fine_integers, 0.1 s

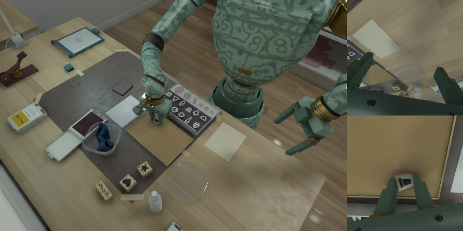R 504 -232 24, 1 0 -100, 0 -100 0, 26. L 467 196 177, 21 -36 -91, 86 50 0, 100. Base. Camera 951 60 753, -54 -26 -80, -46 89 2
50356,-23154,2449,-31395,59,-209,2600,46664,19619,17694,13760,23891,-2960,10023,0,0,0

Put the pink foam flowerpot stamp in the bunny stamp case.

50250,-23042,4040,-31397,477,-212,1800,46677,19612,17695,13760,23890,-2958,10023,0,-10,-2
